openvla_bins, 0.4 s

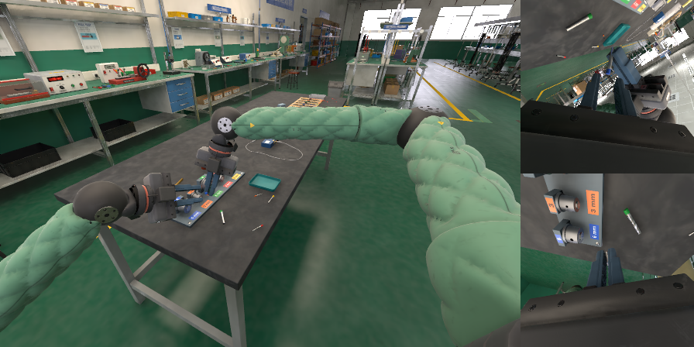R -152 51 645, -30 90 32, 95 31 2, 5. L -173 56 580, 68 -2 73, -21 -96 18, 23. Camera 493, 0 -85 -53

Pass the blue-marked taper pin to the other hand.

128 128 128 128 128 128 0 138 128 139 128 128 128 54
